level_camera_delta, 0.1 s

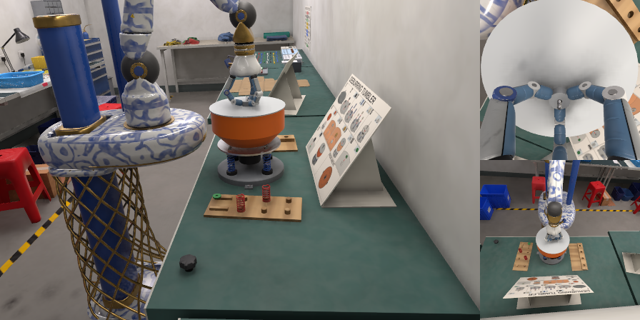R 6 285 1055, 0 100 0, 100 0 10, 24, tips 0 -21 132, 17 10 132, -17 10 132. Base. Camera 506, -2 40 91, 100 6 0

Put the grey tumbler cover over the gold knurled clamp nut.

R500498500500499500499t500499500i501500501m499500501 B500500500
